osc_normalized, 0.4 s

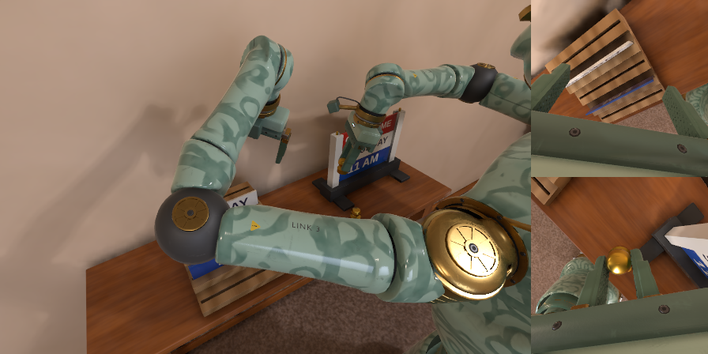R 474 114 207, 13 28 -95, 90 -43 0, 27. L 515 343 304, 33 8 -94, -63 -73 -28, 110. Base. Camera 1 511 638, 74 -27 -61, -40 -91 -8

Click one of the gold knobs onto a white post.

[0.306, -0.156, 0.461, 0.012, -0.007, 0.001, 0.99, 0.000, 0.000, 0.000, 0.000, 0.000, 0.000, -1.00, 0.000, 0.000, 0.000]
